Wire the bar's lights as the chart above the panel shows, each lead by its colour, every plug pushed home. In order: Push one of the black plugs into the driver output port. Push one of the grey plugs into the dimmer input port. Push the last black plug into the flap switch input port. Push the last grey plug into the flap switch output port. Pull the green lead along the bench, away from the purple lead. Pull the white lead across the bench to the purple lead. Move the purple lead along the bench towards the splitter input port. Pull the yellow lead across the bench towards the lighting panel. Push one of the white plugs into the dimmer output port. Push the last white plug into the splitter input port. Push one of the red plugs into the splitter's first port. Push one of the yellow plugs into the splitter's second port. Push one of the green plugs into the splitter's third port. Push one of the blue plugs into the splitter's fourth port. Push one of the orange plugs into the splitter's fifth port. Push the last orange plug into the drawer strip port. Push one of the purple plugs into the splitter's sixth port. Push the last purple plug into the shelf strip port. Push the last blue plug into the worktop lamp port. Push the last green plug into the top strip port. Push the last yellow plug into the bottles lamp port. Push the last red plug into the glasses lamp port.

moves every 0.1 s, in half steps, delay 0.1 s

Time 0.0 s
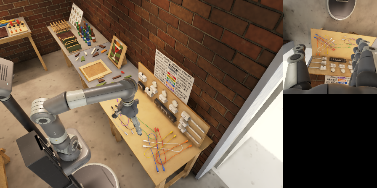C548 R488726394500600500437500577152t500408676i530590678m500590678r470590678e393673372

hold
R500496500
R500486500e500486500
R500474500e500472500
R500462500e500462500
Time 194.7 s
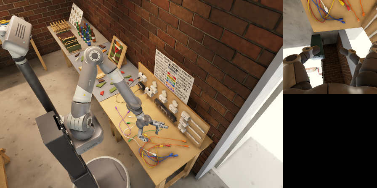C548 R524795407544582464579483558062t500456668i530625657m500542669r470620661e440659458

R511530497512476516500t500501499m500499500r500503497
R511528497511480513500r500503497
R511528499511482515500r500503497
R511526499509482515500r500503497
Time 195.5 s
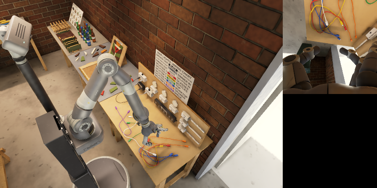C548 R528807406534593485563490577060t500457667i530625657m500541669r470616665e463654429

R509520498506486510500
R507518496505486512500r500506495
R507520498505486512500r500505496
R509522498505486512500r500505496
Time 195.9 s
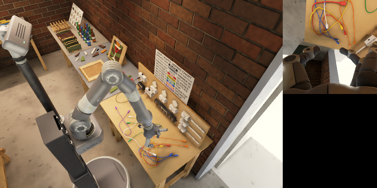C548 R530811406527596491555492583060t500457667i530625657m500541669r470621660e470654411

R511524499503486511500
R509522498503486513500e530522431
R508522500505486514500e529524435
R513530499504482517500r500502498e538538427
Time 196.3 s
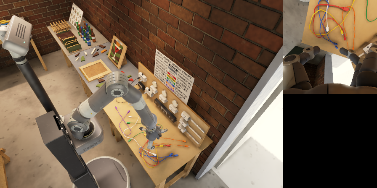C548 R532816406519598495547495588060t500457667i530625657m500541669r470623659e477659397

R517544498504474524500e551558416
R519546499504472524500e548564426
R516536500503478519500e537554454
R508522500503486513500r500503497e524536477
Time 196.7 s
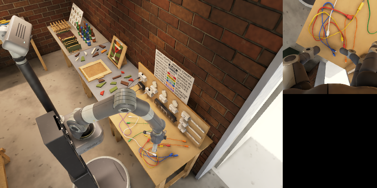C548 R535825406502600499530500595060t500457667i530625657m500541669r470623659e487671383

R502510501500494506500e511516490
Re502504499
hold
hold
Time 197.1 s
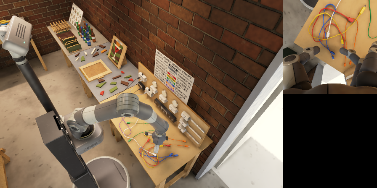C548 R536826406500600500527500596060t500457667i530625657m500541669r470622659e488674382

R496514501500502492500t500502498m500496495r500502498
R492528500498506483500t500512491m500488491
R487530501498506483500m500488492
R489526501498504485500m500490496r500503497
